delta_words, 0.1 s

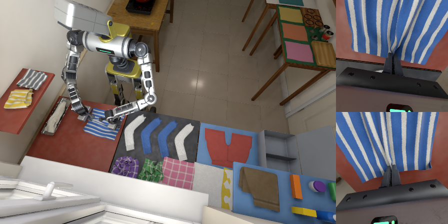R -583 1181 506, 0 100 -1, -27 -1 -96, 3. L -363 1180 444, -1 100 -1, 27 1 96, 3. Base. Camera 1980, 2 90 44, 100 -2 0

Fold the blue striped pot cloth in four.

R left 1 up 21 near 1 tipnear 2 tipleft 1 close 3 L up 21 near 1 tipnear 2 close 2 B500500500
